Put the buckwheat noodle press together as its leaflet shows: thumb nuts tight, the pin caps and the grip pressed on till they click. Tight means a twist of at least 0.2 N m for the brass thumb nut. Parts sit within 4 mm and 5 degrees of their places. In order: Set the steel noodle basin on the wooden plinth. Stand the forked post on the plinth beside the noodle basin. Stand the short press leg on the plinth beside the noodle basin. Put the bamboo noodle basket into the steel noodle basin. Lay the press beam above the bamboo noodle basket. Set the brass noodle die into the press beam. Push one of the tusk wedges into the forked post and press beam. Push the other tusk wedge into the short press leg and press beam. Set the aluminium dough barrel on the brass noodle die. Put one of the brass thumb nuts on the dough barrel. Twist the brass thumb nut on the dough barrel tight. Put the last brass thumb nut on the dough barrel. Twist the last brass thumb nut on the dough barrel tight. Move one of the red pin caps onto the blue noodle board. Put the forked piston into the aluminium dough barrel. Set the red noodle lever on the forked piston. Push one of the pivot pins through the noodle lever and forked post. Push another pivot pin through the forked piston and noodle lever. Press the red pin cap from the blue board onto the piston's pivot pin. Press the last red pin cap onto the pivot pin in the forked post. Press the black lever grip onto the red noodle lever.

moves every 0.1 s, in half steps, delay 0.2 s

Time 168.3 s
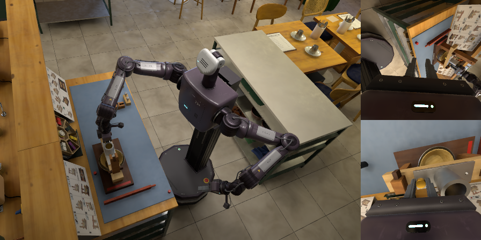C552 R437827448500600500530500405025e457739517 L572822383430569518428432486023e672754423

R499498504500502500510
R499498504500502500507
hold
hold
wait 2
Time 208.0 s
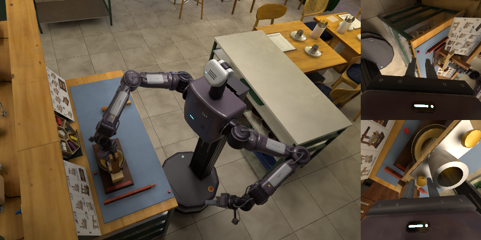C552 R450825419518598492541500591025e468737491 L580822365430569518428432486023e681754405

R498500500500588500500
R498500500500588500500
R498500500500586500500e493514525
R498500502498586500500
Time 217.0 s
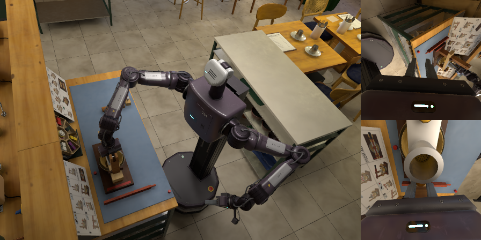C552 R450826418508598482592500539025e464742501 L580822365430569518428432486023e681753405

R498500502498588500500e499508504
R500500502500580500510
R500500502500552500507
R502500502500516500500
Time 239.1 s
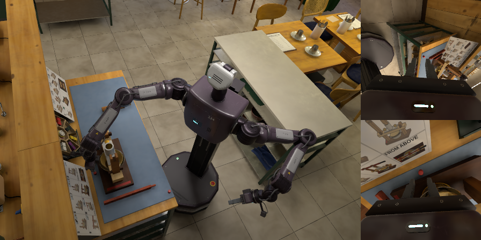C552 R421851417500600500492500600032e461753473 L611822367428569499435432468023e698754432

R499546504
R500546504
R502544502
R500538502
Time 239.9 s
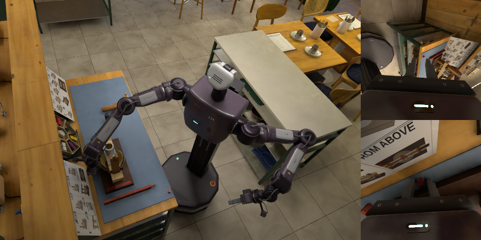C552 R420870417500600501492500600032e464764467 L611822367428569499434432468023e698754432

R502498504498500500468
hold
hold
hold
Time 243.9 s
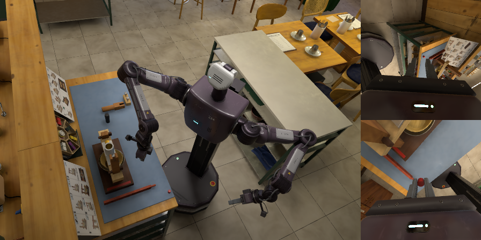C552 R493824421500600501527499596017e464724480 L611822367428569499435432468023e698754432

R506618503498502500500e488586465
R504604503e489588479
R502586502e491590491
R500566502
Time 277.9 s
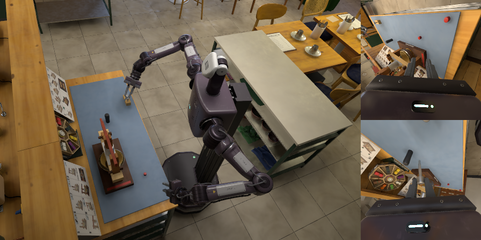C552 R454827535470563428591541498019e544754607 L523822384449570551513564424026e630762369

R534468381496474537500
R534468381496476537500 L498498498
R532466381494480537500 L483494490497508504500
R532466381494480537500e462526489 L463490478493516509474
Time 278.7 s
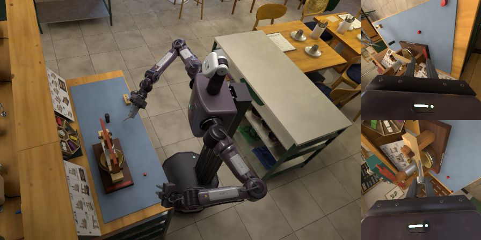C552 R468812481467540414552583519019e531764602 L509819377453568555491559420015e614759357

R534464385488490532500e437556449 L388470490487540528500
R534466385488492530500e436560437 L388466506488540530500
R532466387488494530500e438562425 L390466522490540530500
R532466385487496528500 L391464534492540531500
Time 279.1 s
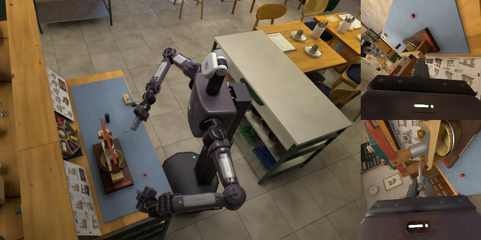C552 R475805454466524409529595515019e517777591 L483814373458565564455546423000e587754348

R528466386487498524500 L395464543494540533500
R522466388487498522500 L397464549494538535500e386478522
R510472400488498520500 L404466556496536533500
R498478416490500515500 L413466561498536532500
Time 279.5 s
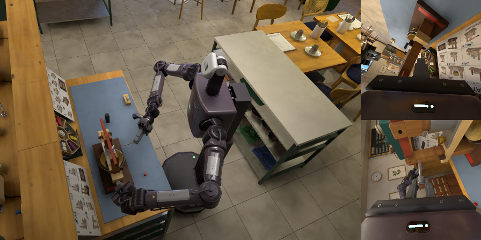C552 R481797428466509406510599506019e506791570 L459806382464559573424528441000e561749350

R485484443493500511500 L435476564499530528500
R478492468495500509500 L461482559501522524500
R486496488 L488490548502516518500
L506496533501510512500
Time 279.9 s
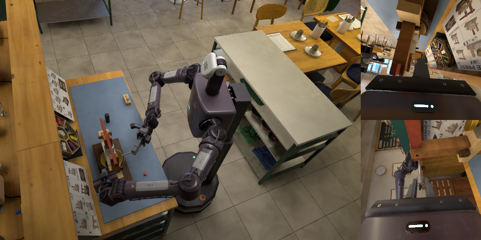C552 R478794414466500406500600500019e502796556 L443801395471552580408509461000e544748356

L510498519501504506500
hold
R500498502 L502500502500500500500
hold
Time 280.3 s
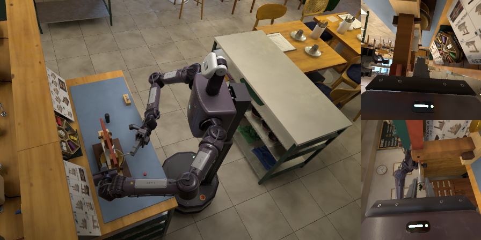C552 R478794413466500406500600500019e502796555 L444801399472550582406504465000e544749356

hold
hold
R503498506 L504496503
L505496505
R501498506 L503496506
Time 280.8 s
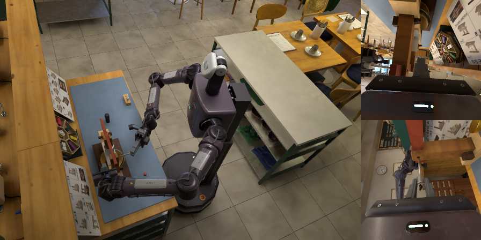C552 R477794413466500406500600500019e502796555 L444801399472550582406505465000e544749356

hold
hold
hold
R500496498500502500500 L510502513
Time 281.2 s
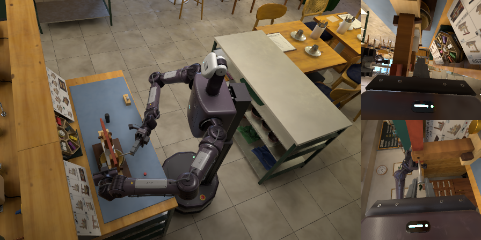C552 R477794414466500406500600500019e502795556 L444801399472550582406505465000e544749356

R493496493 L517506524
R489496493 L521504524
R489496495 L521502520
R488498498 L514500512
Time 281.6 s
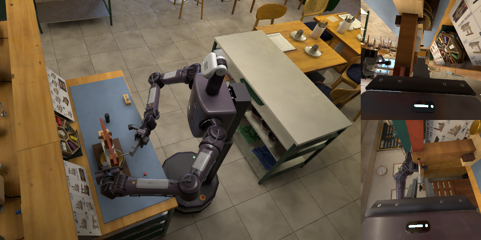C552 R475794412465500406500600500019e501795554 L447802403472550582406504465000e547750355

R487498496
R485498496
R485498496e491492491
hold
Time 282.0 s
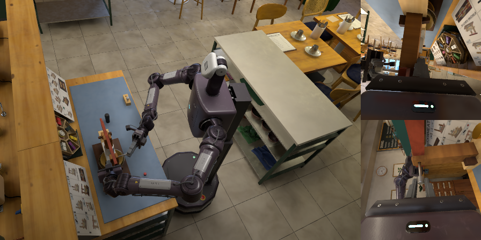C552 R472794411465500406500600500019e501795553 L448802404472550582406504465000e548750354

hold
hold
R492498499
R479498493
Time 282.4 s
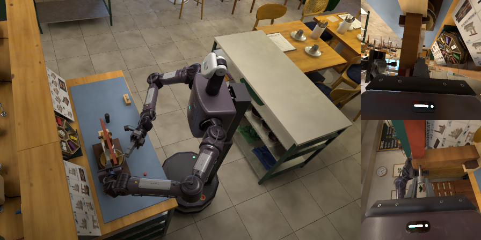C552 R471794410465500406500600500019e500794552 L448802404472550582406505465000e548750354

R474498489
R475498491
R479498493
R483498494
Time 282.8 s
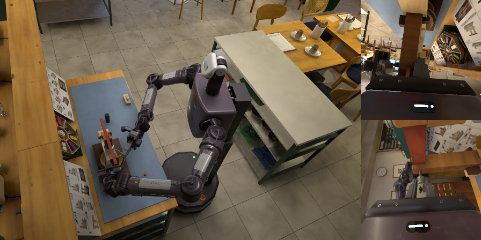C552 R465794408465500406500600500019e498793549 L448802404472550582406505465000e548750354

R492498499
hold
hold
R500498502500500500513
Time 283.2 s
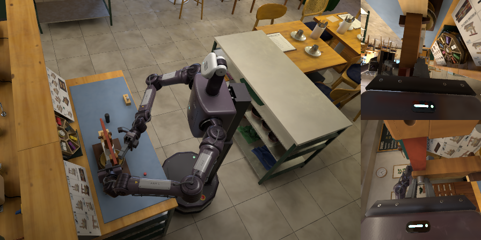C552 R463794407465500406500600500019e498793548 L448802404472550582406505465000e548750354

hold
hold
hold
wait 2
R508496515 L498496496
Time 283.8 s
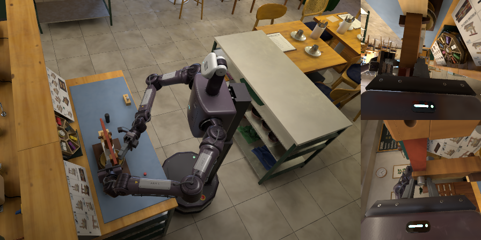C552 R463794407465500406500600500032e498793548 L448802404472550582406505465000e548750354

R517492540 L488494487
R523488560500502498500 L484492484
R525488569499504494500 L484492486
R521494576498506484500e522488566 L489492491
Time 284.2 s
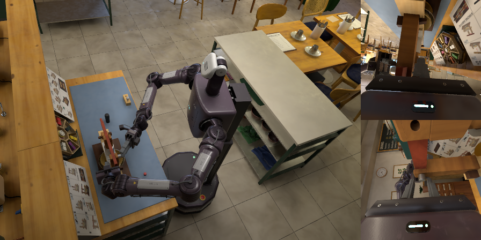C552 R466792414464501407501600500032e500792555 L446802401472550582406505465000e546749355

R515504587496510470500e529486573
R509516602495516460508e543486583 L502498500
R502524617494520454500e554478592
R497528625494522450500e560464591
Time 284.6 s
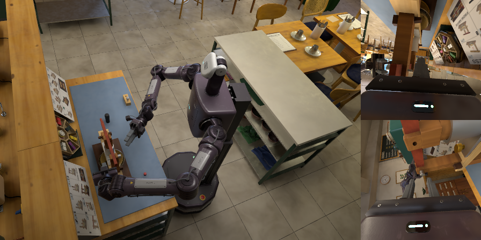C552 R469794433457507410521598498032e507790573 L444801399472550582406505466000e544749356

R494536628492524451500e565454589
R492538628492526453500
R491538626492528455500
R491538626490528455500
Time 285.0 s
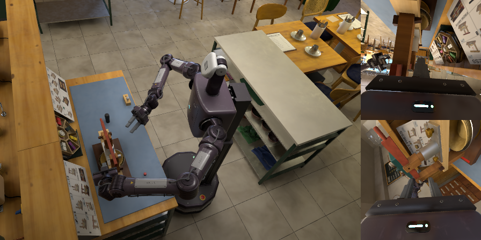C552 R467801461447520418554583486040e522780593 L444801400472550582406505465000e544749356

R492538628491528457500
R492538628491530459500
R492538628491532459500
R493536626491532461500
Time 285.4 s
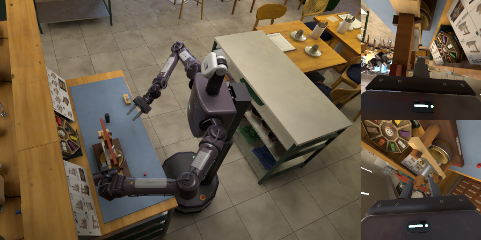C552 R465809489439535429573560467040e538762605 L444801400472550582406505465000e544749356

R493536626491532463500
R494538628490532465500
R496538628490534467500e546450500
R494538628492536467500e538460497
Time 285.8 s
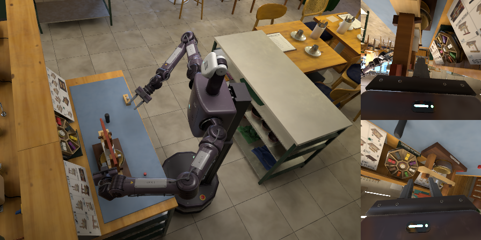C552 R464818517435548442575535444040e551745608 L444801400472550582406505465000e544749356

R493536626492536469500e528470495
R495540624492536471500e520478496
R493542620493536473500e512490499
R489546606493534477500
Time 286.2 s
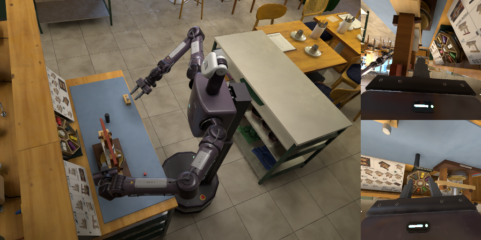C552 R462826545434561456563513423040e559737607 L444801400472550582406505465000e544749356

R486546584496530482500
R487544554496522486500
R485536526499516490500
R491524509499510494500
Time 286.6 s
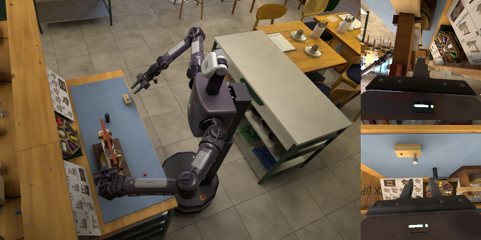C552 R459837564435569468545501411040e558739608 L444801400472550582406505465000e544749356

hold
R502500500
hold
hold
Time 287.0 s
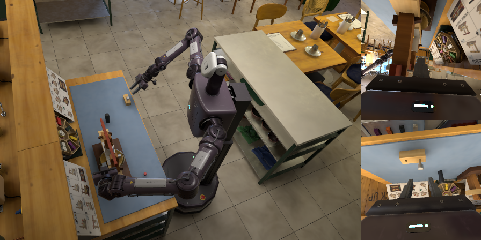C552 R457840566436571471541499409040e556741608 L444801400472550582406505465000e544749356

hold
R502498498
R501498496 L502500498
R501498496 L501500496
L502500498
hold
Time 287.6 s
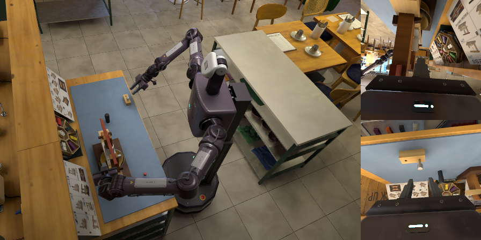C552 R457840565436571471541500409040e555741608 L444801399472550582406505465000e543749356

hold
R491520495
R479542491
R472552489
R470552488
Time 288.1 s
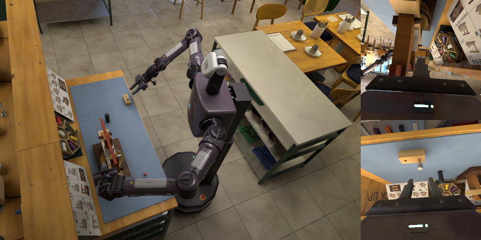C552 R455843564436571470541500409040e552746608 L444801399472550582406504465000e543749356

R476544489
R487530492
R496514497
hold
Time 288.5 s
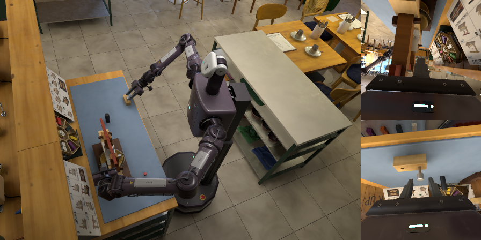C552 R449854562436571470541499409040e545755607 L444801399472550582406505465000e543749356

hold
R502498500502500500460
hold
R502498500500500500500
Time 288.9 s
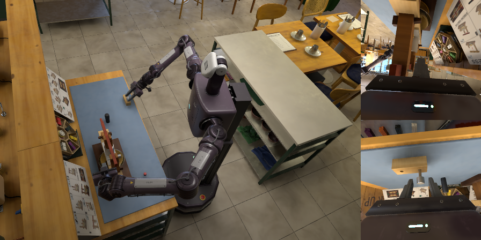C552 R449855562436571471541500409040e545755607 L444801399472550582406504465000e543749356

R502498500
hold
hold
hold
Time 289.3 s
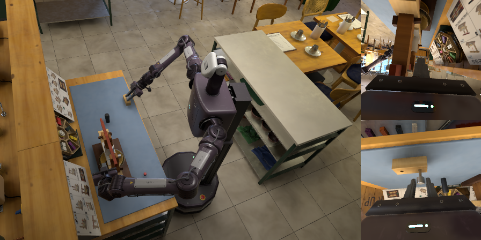C552 R449855562436571471541500409019e545755607 L444801399472550582406505465000e543749356

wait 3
R502482500 L496476513499504504500
R502466500 L490448530499508508500
R502458500 L484422546499510512500
R504458500 L481406557500512516500
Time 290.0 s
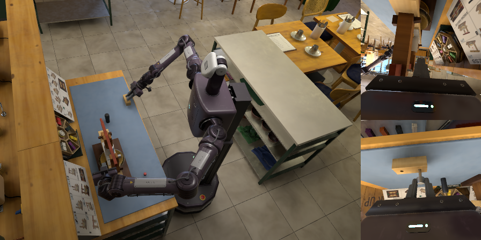C552 R448853562436571471541500409019e546753608 L443797401473549582406502467000e542747357

R502458498500496502500 L480396567500514518500
R503460494502490504500 L483398571500514518500e475462525
R504458481503484508500 L483398575500514518500
R508454465505476511500 L486400578500514518500
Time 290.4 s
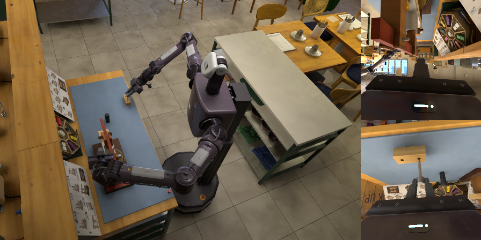C552 R449844561436571470543501410019e549749608 L438777414475546585403491477000e538740361

R512448438508464517500 L488402580498514518500
R519446409511456523500 L490408584498514518500
R523446390512452529500 L495410589500514520500
R525450380512448533500 L497416591500516520500
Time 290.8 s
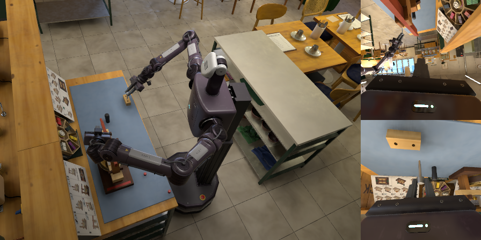C552 R451834551437566459562511422019e552746608 L434755432478544587403477488000e531732368

R525452374511448537500 L502420597500516520500
R527456374509452539500 L505426602500514520500
R527456376509454541500 L509434604498514518500
R527454376509456543500 L513438607498516518500
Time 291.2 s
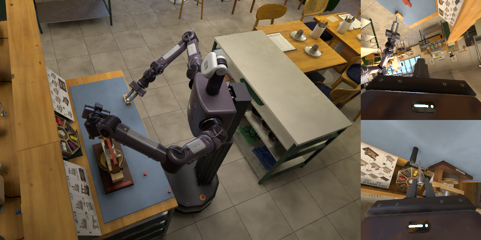C552 R456823524440554441580536452019e548750608 L433737454483542589407463499000e525726378

R529454376508460545500 L516448613500516520500
R529454376506462548500 L518464613500514520500
R527454376504464550500 L518500597498516520500
R527452378502468552500e440564467 L514542567498516520500
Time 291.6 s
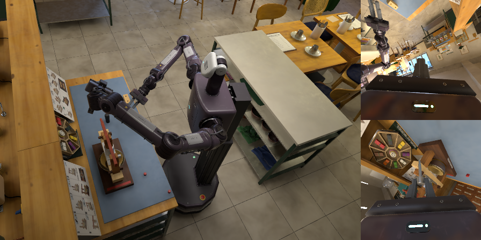C552 R461814497447539425574565481019e539761606 L435725479488540591414450511000e519721391

R527454376502470552500 L505578507500516520500
R527454376502472552500 L494594448500516520500
R521456378500478552500 L490596417500516520500
R514458387498482551500 L491592412500518520500
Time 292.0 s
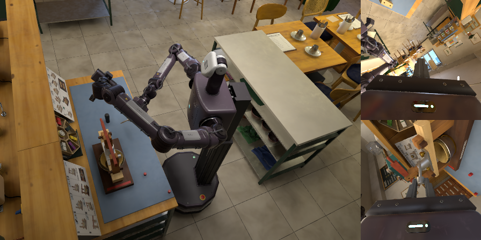C552 R467804470455521413545589498019e525776596 L437737489493540591425438522000e516727390

R503466407497484545500 L491588414498518520500
R489474429496488537500e452530441 L489588415498518520500
R480486456497494527500 L489586413498518518500
R481494476498496516500 L489586411498518518500
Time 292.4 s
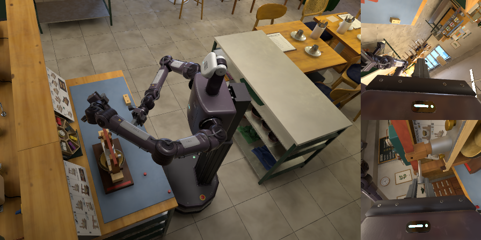C552 R468795446463505407511599501019e514787582 L434757469499540592439427531000e517734383

R489496491499498508500 L491586410498518520500
L493586412498518520500
R502498502 L495584412498518518500
L498582416498520518500
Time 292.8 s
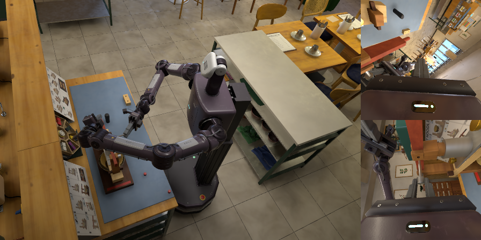C552 R464794441465500406500600500019e511788579 L431777449506541591456419539000e516741383

L501574429500518516500
L505564445500514514500
L514550464499510510500
L518536480499508508500
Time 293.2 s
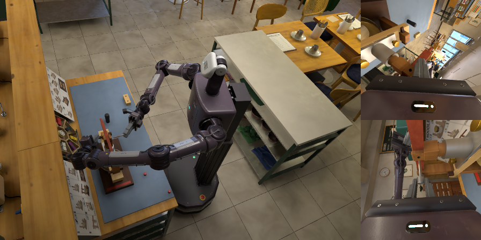C552 R464794441465500406500600500019e511788579 L430795431513542590473415544000e511752389

L515518490
hold
hold
hold
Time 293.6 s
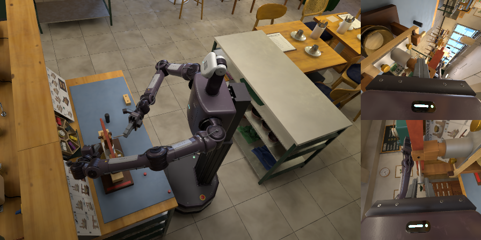C552 R465794441465500406500600500019e511788579 L431801427515543589479413546000e511755389

hold
hold
R502498502 L508496503
L511496505
L508496503
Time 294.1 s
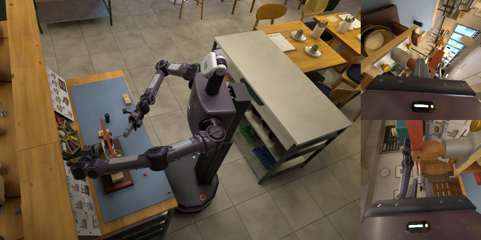C552 R464794441465500406500600500019e511788579 L432801427515543589479414546000e512755388

hold
hold
R498498498 L513500510
R491496493 L521504520
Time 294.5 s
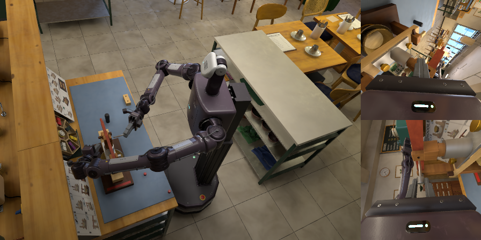C552 R464794441465500406500600500019e511788579 L432801427515544589479414546000e512754388

R489496491 L523502519
R489496493 L522500515
R487498496
R487498494 L506500503
